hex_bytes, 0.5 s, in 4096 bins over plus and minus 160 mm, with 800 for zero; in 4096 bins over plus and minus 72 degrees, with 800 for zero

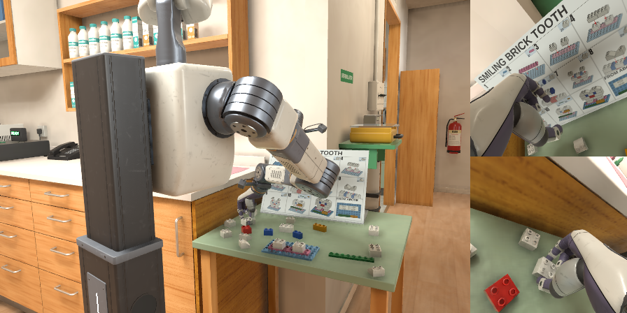R 32 425 1290, 0 100 0, -60 0 80, 16, tips 15 25 125, 15 67 126, 6 43 74, -10 40 66, -21 39 60. L 259 245 1343, 1 100 0, -36 0 -93, 29, tips 15 -16 124, 15 -77 125, 7 -44 74, -10 -40 66, -21 -39 59. Base. Camera 447, 0 14 99, 100 3 0

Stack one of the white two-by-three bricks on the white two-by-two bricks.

9633395BF8047F9AB1FFF83396272684C6AB7138018017D28017FF7D380D80D7DF781AC3965800800800B36800800800800800800800800800800800800800800800800800800
